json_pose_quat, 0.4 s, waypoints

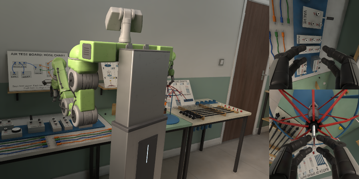R 307 -787 308, 16 -25 -95, 86 51 0, 10, tips 18 -13 147, 18 13 147, -18 13 147, -18 -13 147. L 555 113 246, 37 -7 -93, 91 -16 37, 40, tips 18 28 147, 18 -28 146, -18 -28 147, -18 28 146. Base. Camera -749 704 639, 68 -70 -22, -70 -71 7
{"right": {"position": [0.307, -0.787, 0.308], "rotation": [0.132, 0.490, 0.859, -0.072], "gripper": 0.010, "thumb": [0.018, -0.013, 0.147], "index": [0.018, 0.013, 0.147], "middle": [-0.018, 0.013, 0.147], "ring": [-0.018, -0.013, 0.147]}, "left": {"position": [0.555, 0.113, 0.246], "rotation": [0.146, 0.753, 0.630, 0.122], "gripper": 0.040, "thumb": [0.018, 0.028, 0.147], "index": [0.018, -0.028, 0.146], "middle": [-0.018, -0.028, 0.147], "ring": [-0.018, 0.028, 0.146]}, "base": [0.000, 0.000, 0.000]}

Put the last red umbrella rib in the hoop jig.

{"right": {"position": [0.306, -0.784, 0.327], "rotation": [0.133, 0.455, 0.878, -0.069], "gripper": 0.040, "thumb": [0.018, -0.030, 0.147], "index": [0.018, 0.029, 0.147], "middle": [-0.018, 0.029, 0.147], "ring": [-0.018, -0.029, 0.147]}, "left": {"position": [0.555, 0.114, 0.245]}}
